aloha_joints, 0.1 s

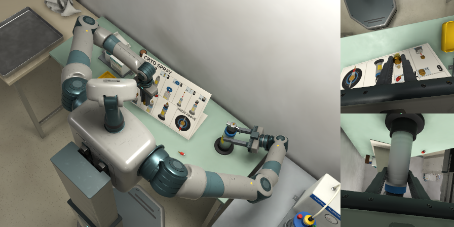R joints 50 39 -65 55 -45 89 -110, 584 -210 136, -32 89 -34, -94 -34 0, 57. L joints 74 49 -102 128 66 -78 82, 435 219 132, 0 0 -100, 3 100 0, 24. Torso joints 899. Base. Camera -309 -488 1761, 41 30 -86, 67 -74 7
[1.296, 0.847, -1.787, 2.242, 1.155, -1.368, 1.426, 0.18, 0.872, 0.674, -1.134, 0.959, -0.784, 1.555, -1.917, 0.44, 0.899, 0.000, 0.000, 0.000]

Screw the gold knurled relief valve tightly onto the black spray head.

[1.321, 0.699, -1.707, 2.201, 1.231, -1.448, 1.800, 0.08, 0.872, 0.674, -1.134, 0.958, -0.784, 1.556, -1.919, 0.35, 0.900, 0.000, 0.000, 0.000]
